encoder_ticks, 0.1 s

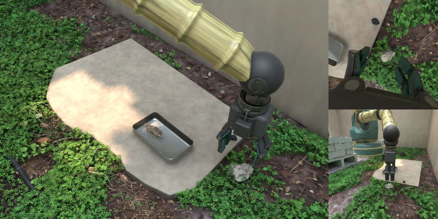R joints 87 24 -50 43 -118 62 103, 766 -827 92, 0 0 -100, 26 -97 0, 76. Torso joints 32. Camera 278 -1078 721, 49 53 -69, 74 -67 1
3037,2324,1476,2541,706,2754,3225,76,32

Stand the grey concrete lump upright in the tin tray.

3023,2331,1478,2522,709,2758,3243,72,32
